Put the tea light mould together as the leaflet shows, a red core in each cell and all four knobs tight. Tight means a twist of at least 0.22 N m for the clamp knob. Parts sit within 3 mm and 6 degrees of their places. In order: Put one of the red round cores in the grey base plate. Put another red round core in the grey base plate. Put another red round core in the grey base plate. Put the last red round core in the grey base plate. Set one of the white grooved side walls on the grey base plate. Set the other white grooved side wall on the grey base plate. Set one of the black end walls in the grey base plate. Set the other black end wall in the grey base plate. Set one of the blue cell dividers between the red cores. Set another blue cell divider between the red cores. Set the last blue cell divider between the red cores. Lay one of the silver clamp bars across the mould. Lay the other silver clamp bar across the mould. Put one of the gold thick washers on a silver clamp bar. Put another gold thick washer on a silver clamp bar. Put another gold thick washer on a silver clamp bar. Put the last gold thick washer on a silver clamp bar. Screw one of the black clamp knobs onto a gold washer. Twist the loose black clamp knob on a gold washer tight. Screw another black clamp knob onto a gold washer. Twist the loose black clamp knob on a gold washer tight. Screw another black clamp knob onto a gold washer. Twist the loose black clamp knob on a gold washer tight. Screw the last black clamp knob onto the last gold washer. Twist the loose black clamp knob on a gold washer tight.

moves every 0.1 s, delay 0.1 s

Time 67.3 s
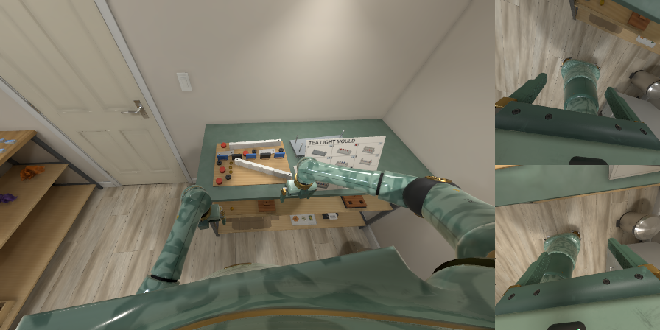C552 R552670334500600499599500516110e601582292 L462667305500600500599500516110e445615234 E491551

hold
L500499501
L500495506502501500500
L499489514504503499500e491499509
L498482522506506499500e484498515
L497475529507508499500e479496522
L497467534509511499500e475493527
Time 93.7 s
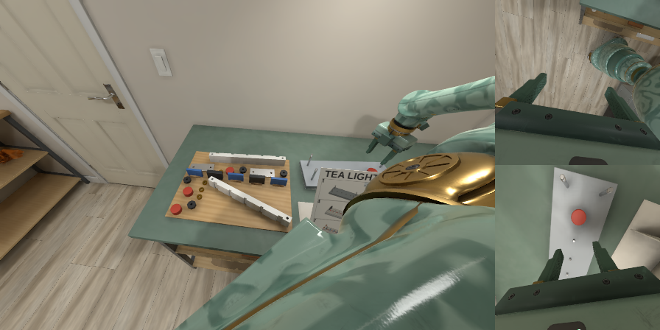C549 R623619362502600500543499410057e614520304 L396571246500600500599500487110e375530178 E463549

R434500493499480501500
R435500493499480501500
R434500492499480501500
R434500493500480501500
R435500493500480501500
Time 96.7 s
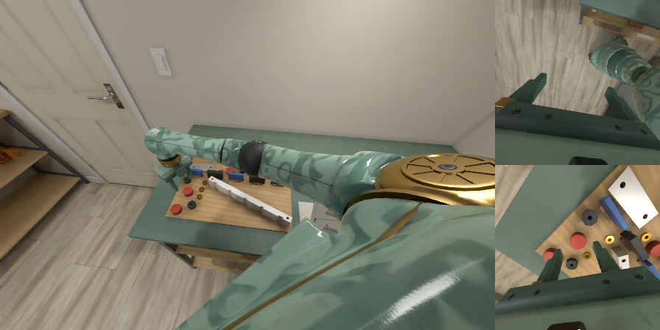C549 R437637341501600499560500580057e506577321 L396571246500600500599500487110e375530178 E463549

R502510501
R501503501
hold
hold
R502504498
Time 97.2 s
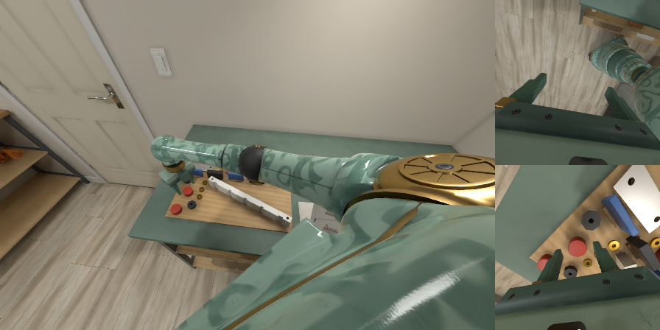C549 R437643342500600500561500579057e506579320 L396571246500600500599500487110e375530178 E463549

R504508497
R503511498
R501512499
R500512499
R500511500
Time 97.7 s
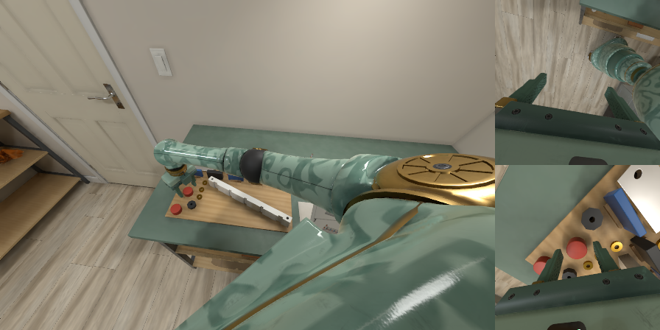C549 R438647341500600499561500579057e506581319 L396571246500600500599500487110e375530178 E463549

R501506500
hold
hold
R500500500501500500460
R500500500501500500460
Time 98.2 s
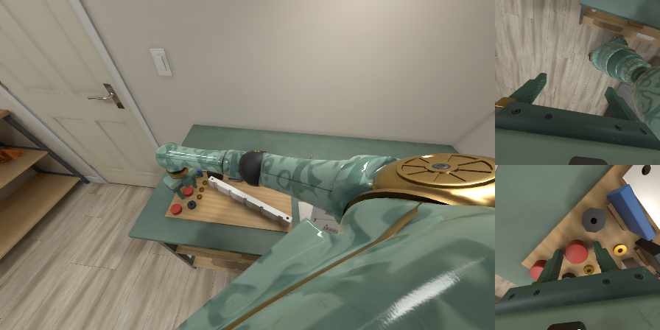C549 R438650341500600500561501579057e505581318 L396571246500600500599500487110e375530178 E463549

R500500499500500500460
R501499500500500500490
R501499500500500500490
R501500500500500500490
hold
hold
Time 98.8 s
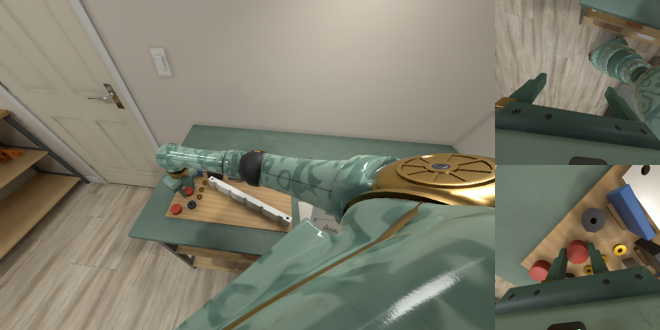C549 R438650341500600500561500579037e506581318 L396571246500600500599500487110e375530178 E463549

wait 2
R500481500
R500461499
R500446500
R503440500499502500500
R515442502499512499500e516481522
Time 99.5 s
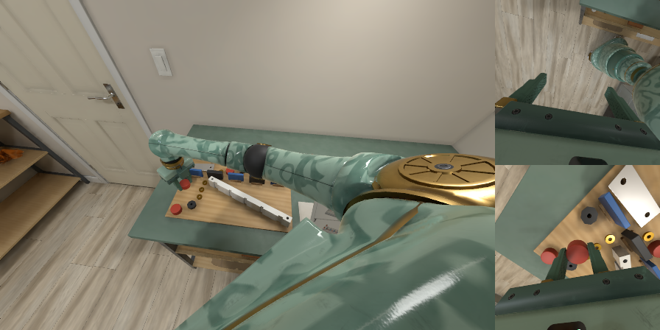C549 R438633341499600501561500579037e508579322 L396571246500600500599500487110e375530178 E463549

R530451504499523499500
R548471506499530499500
R560489508499533499500
R565499508499534499500
R565500508499534500500
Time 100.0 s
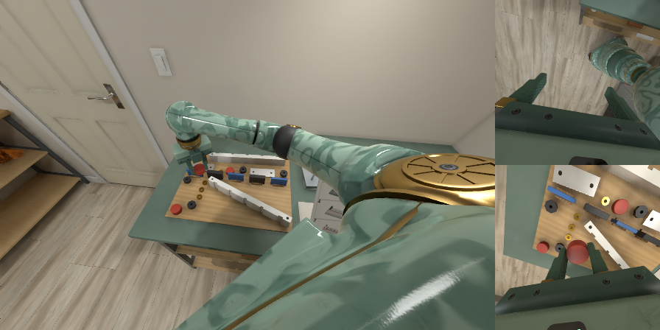C549 R460617344499600501590500543037e527574334 L396571246500600500599500487110e375530178 E463549

R566500508499534500500e565494507
R566500508498531499500e564492501
R566500508499519499500e562490496
R565500508e562488491
R565500508e561485487
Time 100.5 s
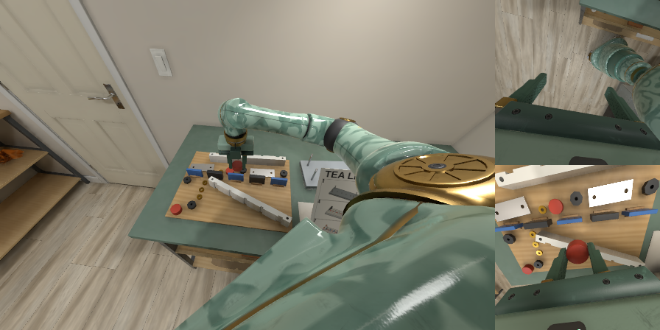C549 R494617348499600501600501497037e562571337 L396571246500600500599500487110e375530178 E463549

R565500509
R566500509
R565499509
R565499508
R564499508
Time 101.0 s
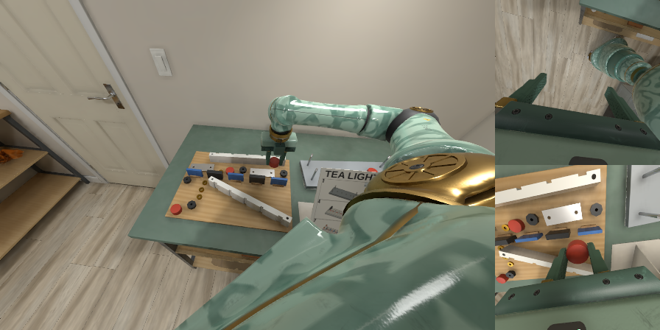C549 R528617353500600501600501497037e593558328 L396571246500600500599500487110e375530178 E463549

R564499509500501500500
R564499509
R564499509
R564499508
R564500509
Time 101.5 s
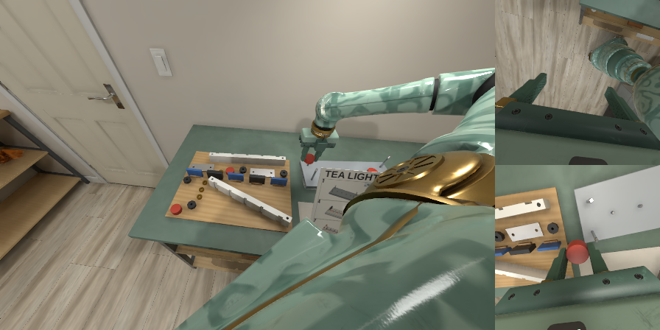C549 R562617358500600500600500496037e608530315 L396571246500600500599500487110e375530178 E463549

R564500509
R564500509e506488486
R562504508e506497489
R550519506
R536536505
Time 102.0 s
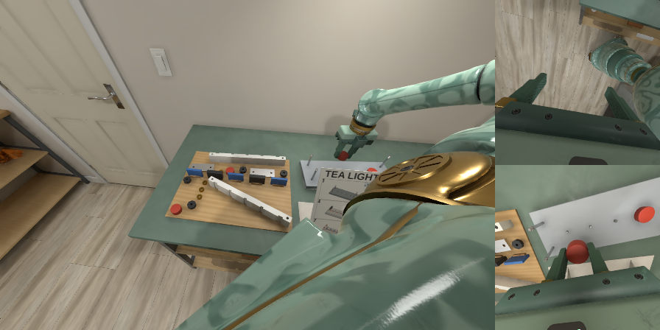C549 R595619363499600500600501496037e612520307 L396571246500600500599500487110e375530178 E463549

R519543503
R506541501
R499532499
R498521499
R498510499
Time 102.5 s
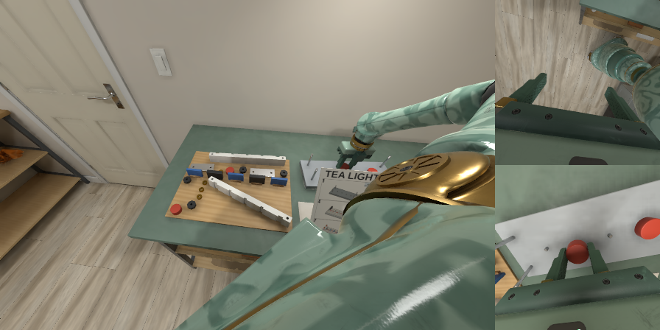C549 R602638363500600500600500496037e611531312 L396571246500600500599500487110e375530178 E463549

R499503500
hold
hold
R500503500
R499505501500500499500
R499506501
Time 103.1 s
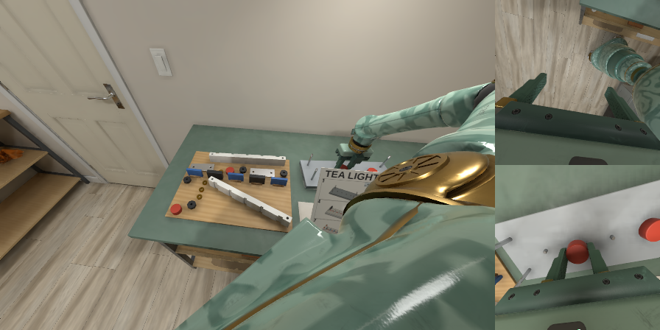C549 R602640364500600500600500497037e610533313 L396571246500600500599500487110e375530178 E463549

R500506501
R501506500
R500506499
R500507499
R500507500
